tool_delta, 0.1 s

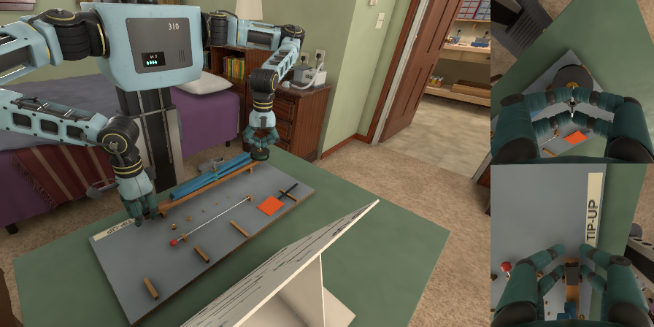R -248 450 451, 1 100 1, -68 0 73, 19, tips 19 -17 131, 19 18 131, -19 18 131, -19 -18 131. L 63 402 732, 1 100 -1, 100 -1 5, 0, tips 19 7 109, 19 -8 108, -19 -7 109, -19 7 108. Base. Camera 1274, 2 54 84, 100 -3 0

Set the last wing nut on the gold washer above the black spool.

R500500500500500500501i500500500m500489497r500511496 L509501509500500501501t500499499i500501499m500502499r500498499 B500500500
